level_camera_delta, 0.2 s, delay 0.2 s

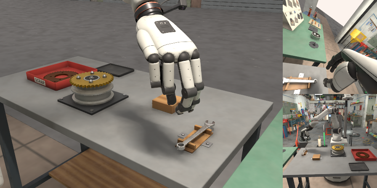R 79 261 573, 6 100 -6, 41 -8 -91, 35, tips 22 38 177, 34 94 178, 9 94 178, -14 57 94, -30 55 85. Base. Camera 409, -1 39 92, 100 1 0

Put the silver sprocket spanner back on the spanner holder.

done
